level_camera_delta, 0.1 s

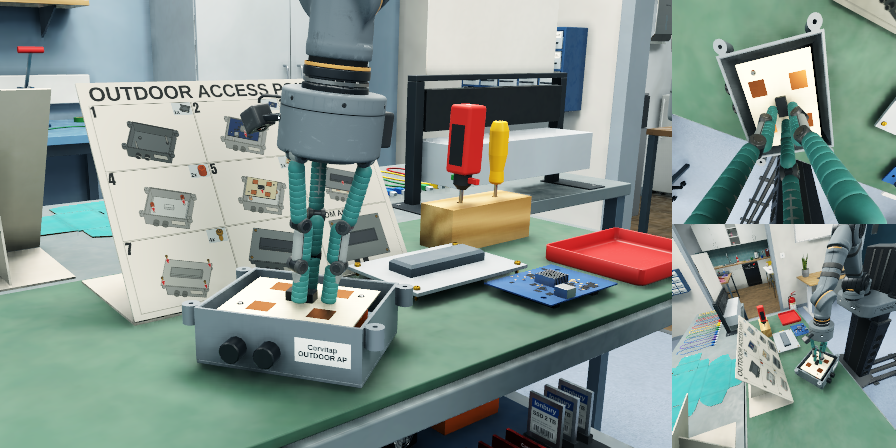R -22 231 679, -11 99 2, -21 -5 98, 19. Camera 314, 0 24 97, 100 -1 0

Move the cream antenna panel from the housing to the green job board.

R494470494500500500492
